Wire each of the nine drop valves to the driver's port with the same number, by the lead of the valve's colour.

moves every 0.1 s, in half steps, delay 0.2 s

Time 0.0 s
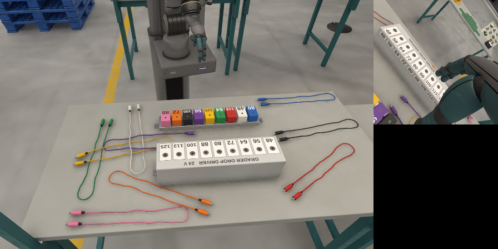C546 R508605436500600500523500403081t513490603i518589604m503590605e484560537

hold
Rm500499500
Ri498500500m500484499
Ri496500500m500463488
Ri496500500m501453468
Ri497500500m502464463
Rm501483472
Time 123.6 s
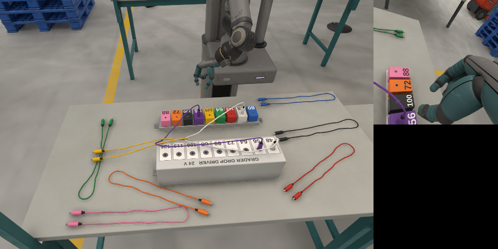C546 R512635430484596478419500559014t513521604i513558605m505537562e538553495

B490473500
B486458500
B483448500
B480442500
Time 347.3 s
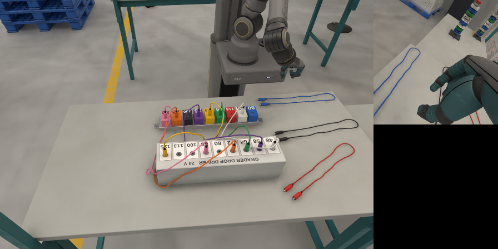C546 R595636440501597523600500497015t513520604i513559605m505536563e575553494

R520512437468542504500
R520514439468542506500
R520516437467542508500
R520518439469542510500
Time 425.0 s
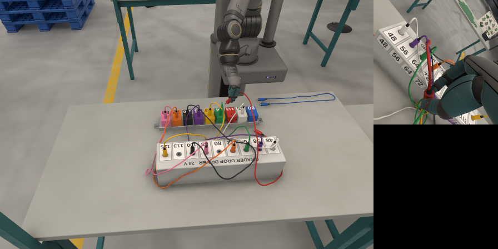C546 R538638414498600497509498400003t513529604i514550605m506538552e561551502

R524592556503524456500t501507498i500492497
R515588539500518466500
R508576523500514478500
R503552512
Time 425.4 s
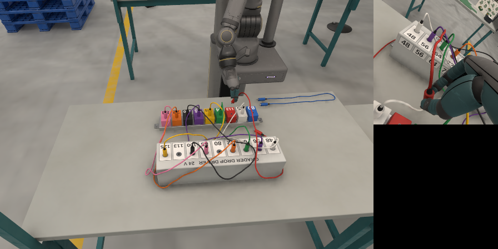C546 R544649426521598498496499400003t514529604i513550605m506538552e561551502

R500528504
hold
hold
hold
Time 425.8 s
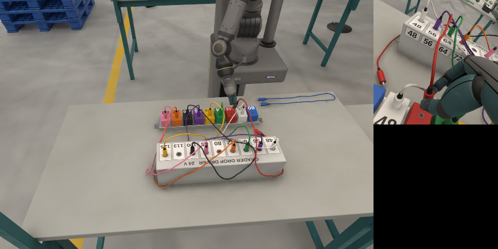C546 R545659429531595497490500401003t514529604i513550605m506538552e560553493

hold
R498504498
R498508498
R498514498
R498516498
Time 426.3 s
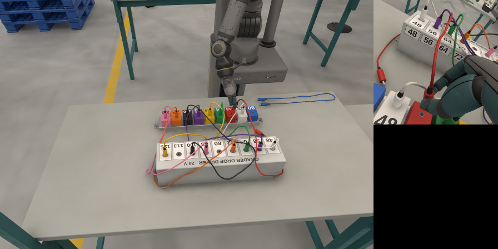C546 R545660429531595496490500401003t514529604i513550605m506538552e560553493

R500522498
R500526498
R500524500
R498518500
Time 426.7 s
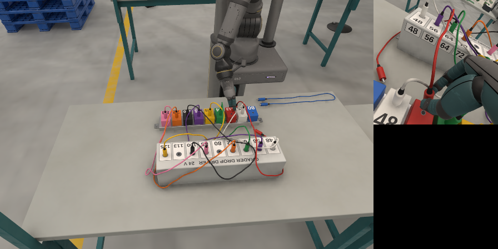C546 R545662429531595497490500401003t514529604i513550605m506538552e560554490

hold
hold
hold
Rt499507498
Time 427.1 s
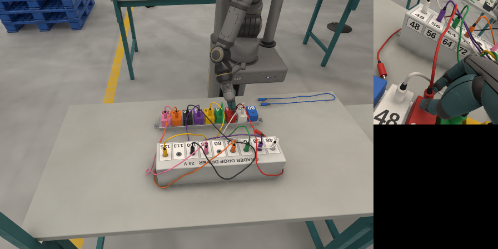C546 R545665429531595497490500401003t514529604i513550605m506538552e559555487

hold
hold
R498502500
R498504500
R494504502
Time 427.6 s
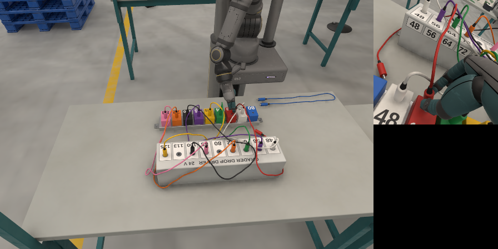C546 R545665429531595497490500401003t514529604i513550605m506538552e559555486

R490502503
R486500503t499509497i502489497
R482500505t499511497i502488496
R484502503t499513496i502486495
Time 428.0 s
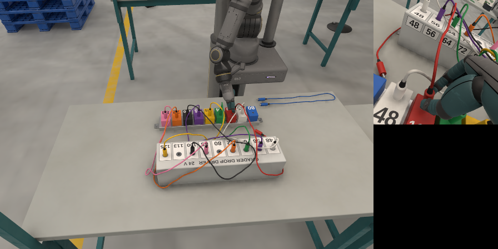C546 R544665430531595496490500401003t514529604i513550605m506538552e559555486

R486502503t500514495i503484494
R492500499t500516494i503483493
Rt500517494i503482493
R502498498
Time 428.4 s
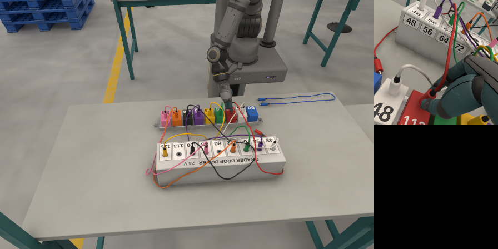C546 R542666430531595496490500401003t513529604i514550605m506538552e558555485

R506498498
R508498499
R508500499t500511496i502487495
R504502498t500507498i501491497
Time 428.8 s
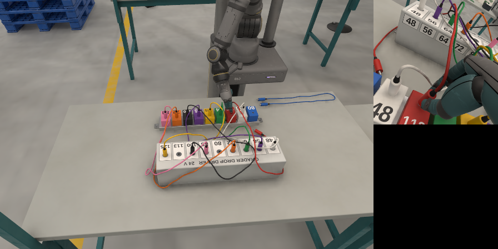C546 R543665430531595497489500401002t512529604i513550605m506538552e558555486

R502506500
R498508500
R498508500t501510497i502490497
R498508500t501512496i502488496
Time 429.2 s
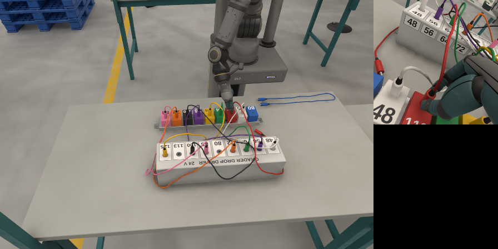C546 R543666430531595496489500401003t512528605i513550605m506538552e559555486

Rt501513495i502487495
Rt501515495i503485494
Rt501516494i503483493
Rt501517494i503482493
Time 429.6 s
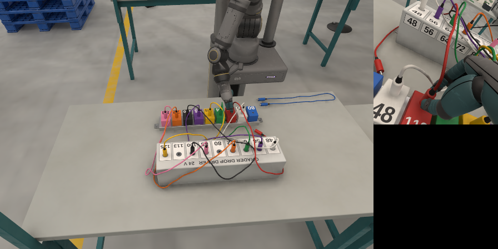C546 R543666430531595496490499401003t513529604i513550605m506538552e558556485

hold
Rt501520492i503480491
R500506500t503527488i503473486
R500510500t503527487i503473485
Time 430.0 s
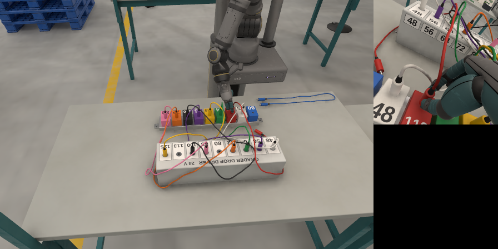C546 R543666430531595496490499401002t513529604i516549606m506538552e558556485

R498512500t504528487
R498514500
R498516500e505508482
R500516500i505473485e505508482
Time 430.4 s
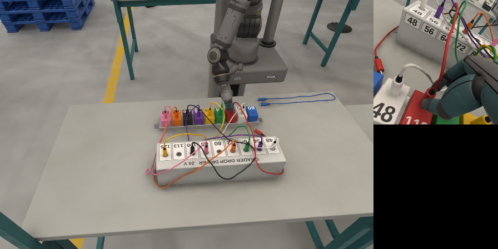C546 R543667430531595496490499401002t513530604i514549605m506538552e558556484

R500514500
R500514500
hold
R500514500
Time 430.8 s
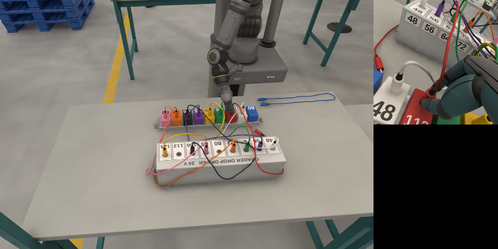C546 R543668430531595496490499401002t513529604i514549605m506538552e559557483

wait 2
R500504500t502522491i504479491
R500496500t500508498i501493498
R500494502t500499500i500501500
R500494500t500499500
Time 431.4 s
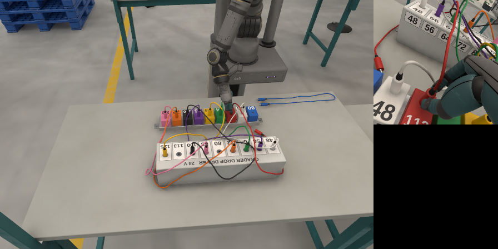C546 R543667430531595496490499401002t513529604i513549605m506538552e559557483

R496482498t500498500i500501500
R493464491t500501500i500498500
R494436476500502506500t500498500i500501500
R499416456499506514500t501493500i500506500m500499504
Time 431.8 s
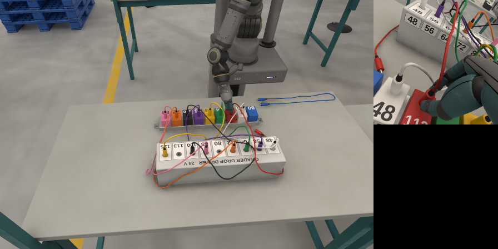C546 R543665430531595497490500401006t513527605i513551606m506538552e559556486

R511418431496510526500m500500504
R522430413496516536500t501495500m500499504
R535450402495518542500t501498499m500499506
R545464399495520546500m500499506
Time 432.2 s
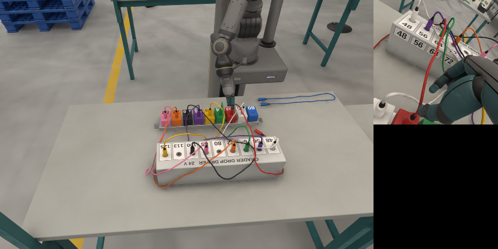C546 R543655423523597495487498401015t513520605i513556606m506538556e561552494

R555474404497522544500t500501500
R562480412501524542500
R572486421505526542500
R579490429509526543500
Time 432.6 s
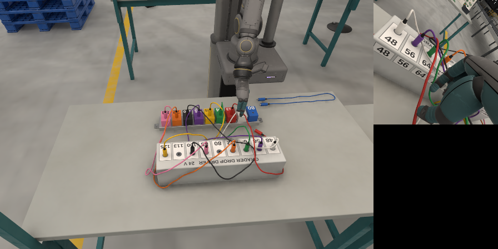C546 R549649406496600492476491403015t513519604i513557606m506537562e566553493

R586498442513528541500
R592506452515530539500i499501500
R590520474517530537500
R585534494519532537500
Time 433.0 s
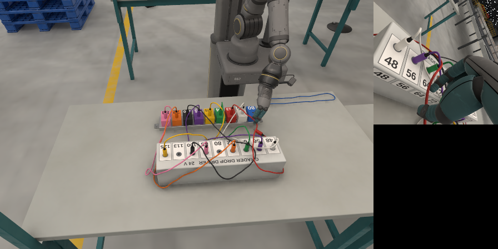C546 R561648396474597500464491407015t513520605i513557606m506537562e573557483

R571544519522530536500
R558552534524532536500
R543556545526532532500
R533560548528532532500
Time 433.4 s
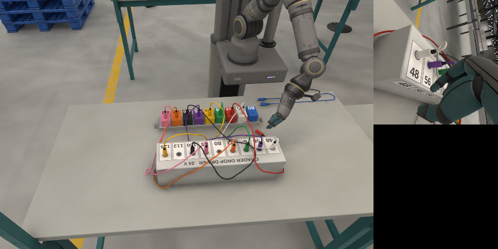C546 R573654397457589516451492413015t513520605i512558606m506537562e583565473

R527564546528532528500
R521568542530530528500
R516570531525524522500
R510568523519518515500
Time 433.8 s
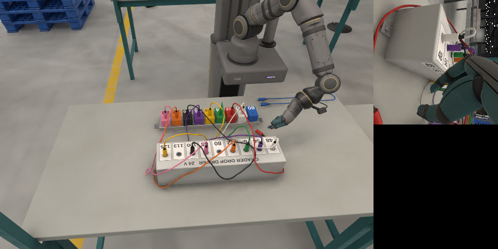C546 R578663405449577537437495422015t513520605i512558606m506537562e591576465

R505550514
hold
hold
R498504500
